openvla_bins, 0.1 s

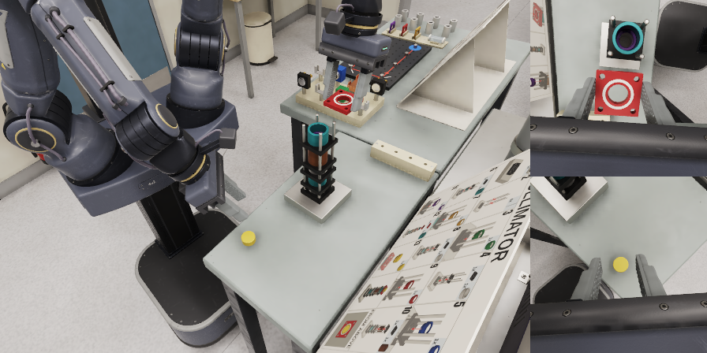R -48 53 658, 55 54 64, 12 71 -70, 40. L 145 -147 664, -8 81 58, -72 -45 53, 54. Base. Camera 630, -9 -69 -72

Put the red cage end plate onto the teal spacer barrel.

128 128 128 128 128 128 93 125 127 127 129 129 128 101 128 128 128
